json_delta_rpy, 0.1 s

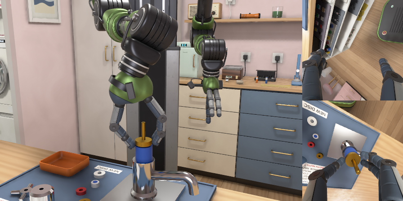R 665 2 150, -1 20 -98, -8 98 21, 36, tips 0 -26 145, 12 26 146, -12 27 147. L 254 220 84, 44 0 -90, -90 0 -44, 126, tips 0 75 145, 12 -74 147, -12 -74 147. Base. Camera 1268 41 375, -97 -3 -22, -3 100 0

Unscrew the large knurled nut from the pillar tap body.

{"right": {"position": {"x": -1.2, "y": 0.0, "z": -0.4}, "rotation": {"roll": -0.2, "pitch": 0.0, "yaw": -12.2}, "grip": 0.29}}
